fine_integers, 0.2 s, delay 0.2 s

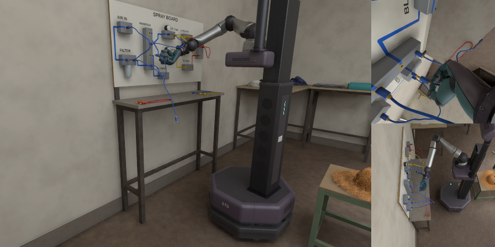R 498 363 1047, 18 97 16, 12 14 -98, 0, tips 18 35 106, 19 50 108, 7 44 68, -10 41 61, -22 40 55. Base. Camera -670 1207 996, 71 -66 -25, -67 -74 2
49754,36347,104695,-14114,659,-2236,0,1777,3460,10643,1925,5032,10830,679,4427,6778,-1002,4146,6089,-2166,4027,5517,0,0,0

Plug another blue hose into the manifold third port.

52799,36721,105749,-13702,1479,-2183,0,1793,3871,10415,2029,4389,10399,674,4436,6746,-1014,4158,6052,-2107,4022,5495,13,-3,-3
